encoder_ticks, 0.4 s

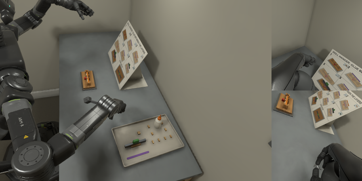R joints 59 93 -55 118 101 -49 -19, 415 -361 71, 0 0 -100, 77 64 0, 2, tips 18 34 106, 19 57 108, 6 44 66, -10 41 59, -22 40 53. L joints 80 55 -31 120 59 -89 106, 541 228 330, 47 -64 -61, -78 -63 7, 96, tips 15 12 123, 21 -106 124, 4 -106 125, -13 -107 122, -28 -104 102. Torso joints 179. Base. Camera 150 -847 818, 44 55 -71, 84 -54 9
2718,3107,1422,3391,3192,1495,1828,2,18,34,106,19,57,108,6,44,66,-10,41,59,-22,40,53,2956,2675,1694,3417,2718,1031,3256,96,15,12,123,21,-106,124,4,-106,125,-13,-107,122,-28,-104,102,179,0,0,2048

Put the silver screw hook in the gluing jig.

2749,2948,1464,3487,3053,1391,1998,0,18,36,105,19,53,106,6,44,66,-10,42,59,-22,41,53,2956,2675,1694,3417,2718,1031,3256,96,15,12,123,21,-106,124,4,-106,125,-13,-107,122,-28,-104,102,179,0,0,2048
